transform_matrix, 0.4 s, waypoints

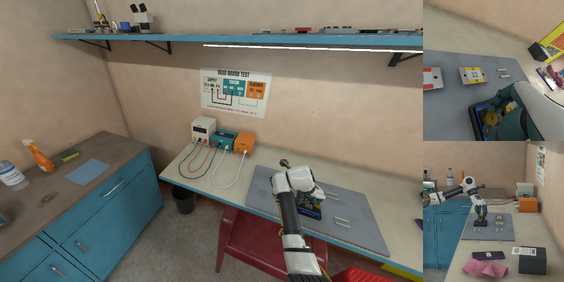R 525 -375 50, 1 1 -100, 35 -94 -1, 18, tips 15 30 124, 24 63 125, 6 64 125, -10 42 57, -22 41 51. Base. Camera 84 1 653, 82 3 -57, 4 -100 0
matrix: 0.935 0.353 0.009 0.525 0.353 -0.935 0.014 -0.375 0.013 -0.010 -1.000 0.050; gripper: 0.018; thumb: 0.015 0.030 0.124; index: 0.024 0.063 0.125; middle: 0.006 0.064 0.125; ring: -0.010 0.042 0.057; little: -0.022 0.041 0.051
base: 0.000 0.000 0.000

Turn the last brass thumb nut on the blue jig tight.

matrix: 0.875 -0.484 0.001 0.524 -0.484 -0.875 0.000 -0.377 0.001 0.000 -1.000 0.049; gripper: 0.003; thumb: 0.016 0.043 0.120; index: 0.023 0.058 0.124; middle: 0.005 0.059 0.123; ring: -0.010 0.043 0.056; little: -0.022 0.042 0.051
